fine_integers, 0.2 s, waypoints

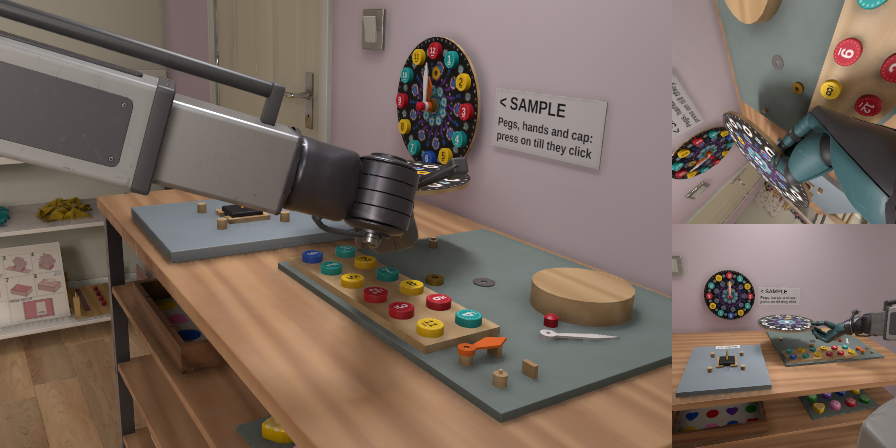R 713 -43 137, 51 82 26, 34 8 -94, 0, tips 18 40 122, 21 56 121, 6 53 123, -12 49 117, -28 53 106. Base. Camera 137 -738 350, 55 79 -27, 82 -57 2
71252,-4335,13677,-13268,2080,-6787,0,1797,3995,12206,2081,5592,12131,582,5277,12266,-1221,4855,11683,-2804,5316,10642,0,0,0

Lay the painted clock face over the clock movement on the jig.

69905,1840,13555,-13261,1939,-6673,0,1946,8093,9306,2002,3845,11416,508,4105,11705,-1216,4822,11668,-2805,5319,10642,31,-9,0
